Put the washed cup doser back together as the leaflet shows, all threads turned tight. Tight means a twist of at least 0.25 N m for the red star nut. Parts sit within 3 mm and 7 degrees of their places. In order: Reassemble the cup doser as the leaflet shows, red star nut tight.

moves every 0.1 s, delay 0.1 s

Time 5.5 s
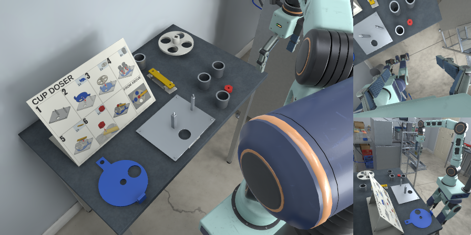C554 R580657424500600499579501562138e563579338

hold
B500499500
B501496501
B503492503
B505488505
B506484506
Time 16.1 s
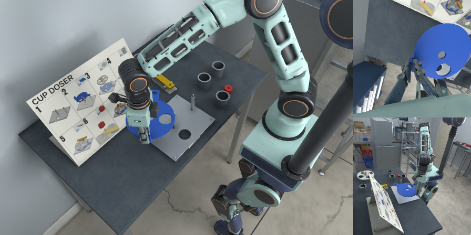C554 R476697379502600499512501599009e550591408

R509498523501519501500
R509498522501519501500
R509500521502518500500
R508506518502518500500
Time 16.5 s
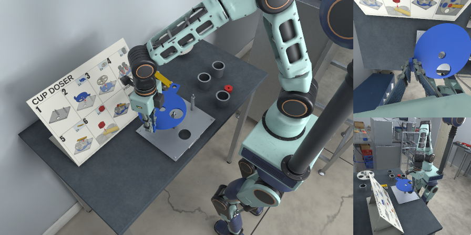C554 R480696389500600499541501591009e557587408

R506511515501517500500
R505515509501514500500
R502515504501509500500
R500509500501505500500
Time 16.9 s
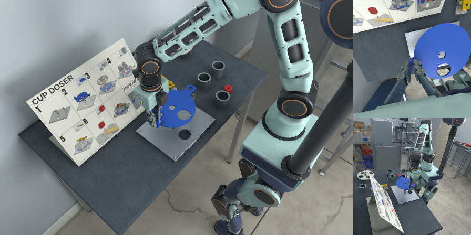C554 R483700395500600500563500578009e558586408

R500503500
hold
hold
R501506501500499499500
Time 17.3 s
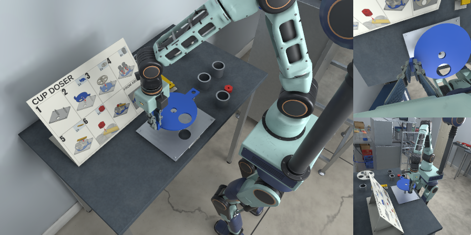C554 R483703395500600501566499575009e557587408

R502513501499499498500
R501514501
R500512500
R500510499
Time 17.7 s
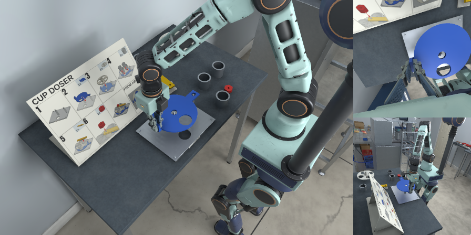C554 R483707396502600499565499576009e554588409

R500508500
R500504500
hold
hold
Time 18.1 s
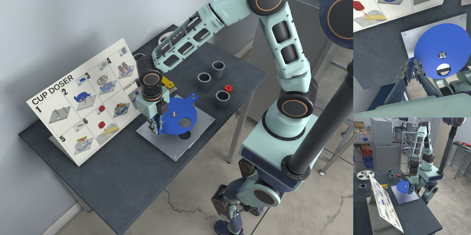C554 R483711395502600500565499576009e553589409

hold
R500508501
R501518500
R500526500
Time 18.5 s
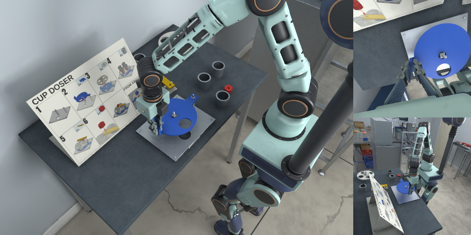C554 R483713395501600500565499576009e552590410

R500529500
R500527500
R501523500
R501517500
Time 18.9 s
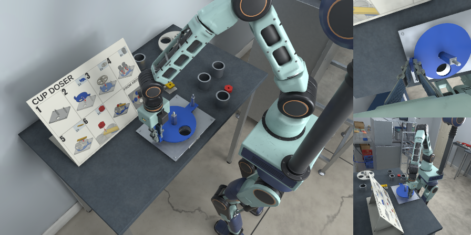C554 R483725395502600499565499576009e545594411

R500511500
R500505500
R500502500500500500515
hold
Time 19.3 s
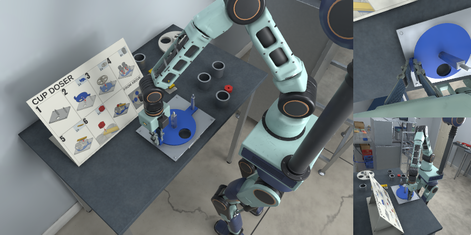C554 R483730395501600500565499576009e542596411

R500499500
hold
hold
hold
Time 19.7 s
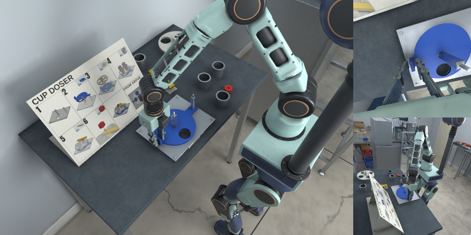C554 R483729395502600500565499576024e542596411

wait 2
R501488500
R500476501
R499466504500502500500e520487502
R497462509500504500536e521488502
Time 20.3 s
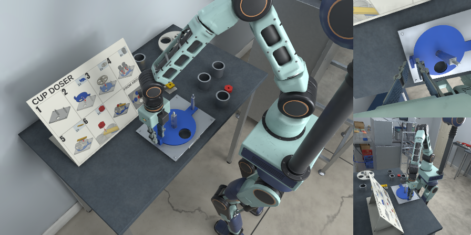C554 R483722396501600500566499576024e545594411

R493465522500506500500e517491504
R490471535500507500500e511495509
R492480546500508500500
R496487553500508500500
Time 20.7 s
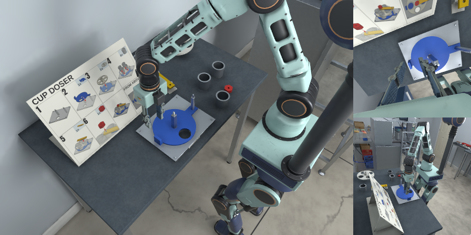C554 R480708407501600500572500569053e553590413

R501492554500506500500
R505495555501506500500
R509497554501506500500
R511498554500506500500
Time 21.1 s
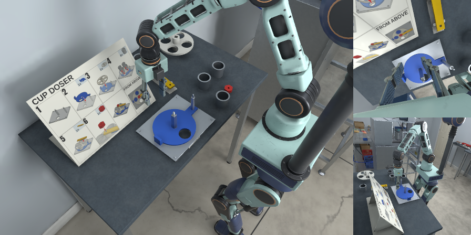C554 R481705431501600499579500561060e556590419

R510498554500506500500
R510498555501505500500
R510498554501505500500
R510498554501506500500
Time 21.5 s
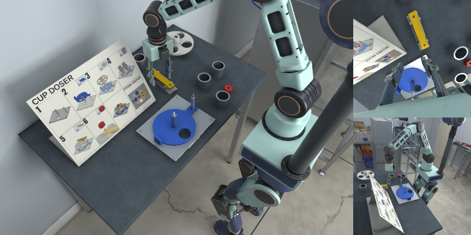C554 R486704455501600499584500555060e558592427

R510499554501506500500
R510499554501506500500
R510499555500506500500e502514525
R510500554500505500500e501516526
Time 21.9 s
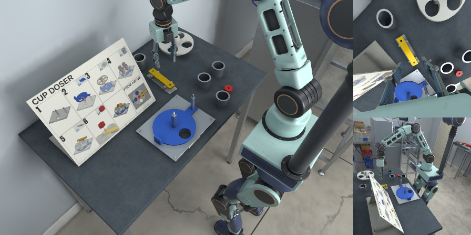C554 R490703479501600499588500547060e558596435

R510500554501505500500e500517524
R510500553501506500500
R511501553501506500500
R511502555501506501500
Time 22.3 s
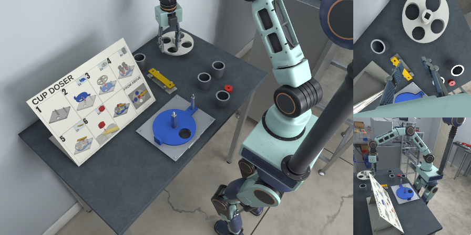C554 R495703503501600499592500539060e558604447

R511502554501506501500
R511502554501507500500
R510507550501507500500
R508512543501506500500
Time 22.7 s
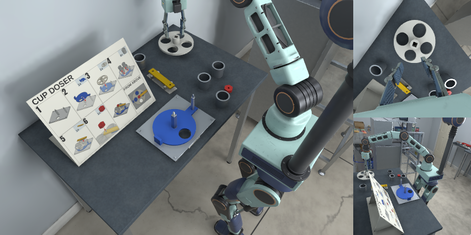C554 R500704526500600499596500530060e556617459

R505516529501506500500
R502517515501505500500
R500511505
hold
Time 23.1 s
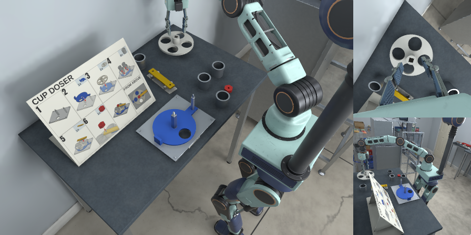C554 R502711537500600499598500522060e554631466

R500500500
hold
R500501501
R498507500
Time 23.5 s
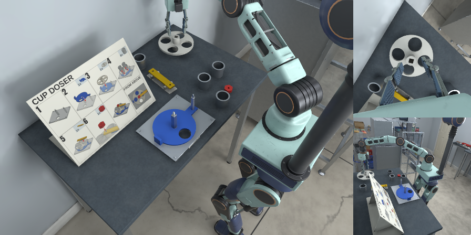C554 R502711537500600500598500522060e554631466

R498514499
R498517500499500500500
R499516500
R500517500
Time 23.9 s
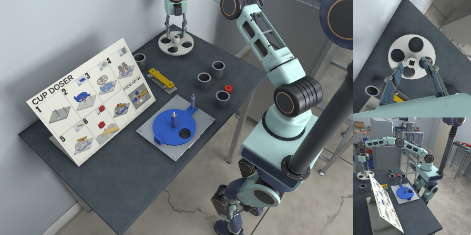C554 R502717537500600499598500522060e553633467

R500516500500500500460
R500510500500500500460
R500505500501500500460
R500502500501500500460
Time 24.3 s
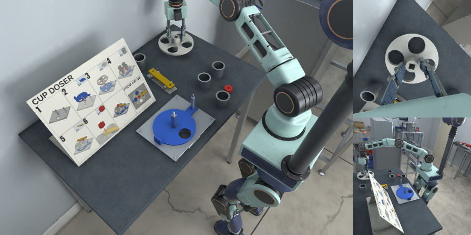C554 R502723537500600499598500522043e553636468

R500500500500500500464
hold
hold
R500489499500499500500
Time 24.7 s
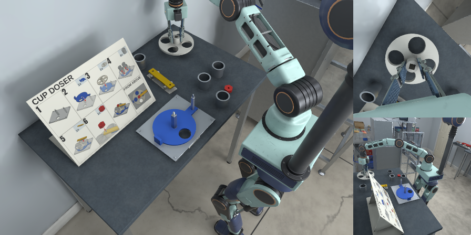C554 R502723537501600500598500522035e553635468

R500478496500496500500
R500469486500492501500
R500468475500489500500
R499472462500488500500
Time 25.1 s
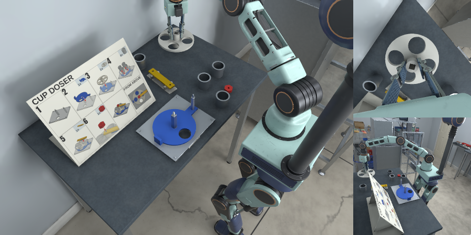C554 R502714533500600500595500530035e554629466

R499478452500487500500
R500482447500487500500e515458474
R500484447499487499500
R499486448499488499500
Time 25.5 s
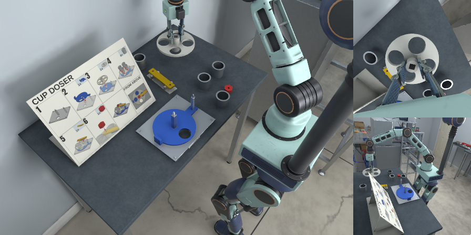C554 R501705512500600501588500548035e560609454

R499486447499488500500
R499486446499487500500
R499487446499487499500
R499488446499488499500
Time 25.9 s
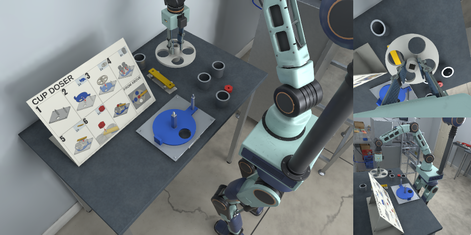C554 R501699489500600501577500564035e565596441

R499488446499489500500
R499488446499488500500
R499489446499488499500
R499489446499488499500
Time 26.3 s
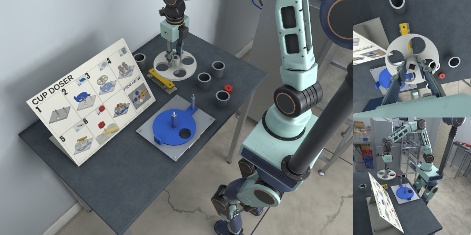C554 R500694465500600500563500577035e570588428

R499489446500488500500
R499490446500487500500
R499491446499487500500
R499491447499487499500
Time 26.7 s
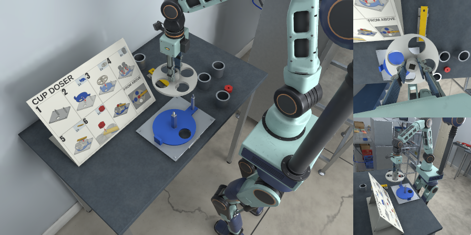C554 R500690441500600501547499588035e574582415

R499493448499487499500
R499498452499487500500
R499504460500487500500
R499511474500489500500
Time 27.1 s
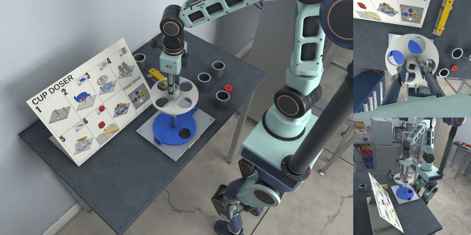C554 R499688419500600501529499596035e577580407

R499515487499492500500
R500510496499496500500
hold
R500499500
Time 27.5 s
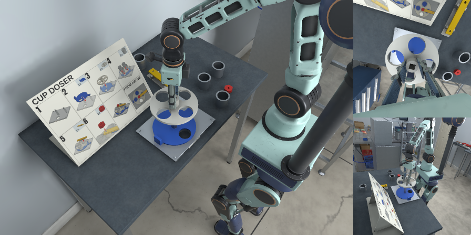C554 R499693414500600500519499598035e576580407

hold
R500500501
R500505500
R500511500
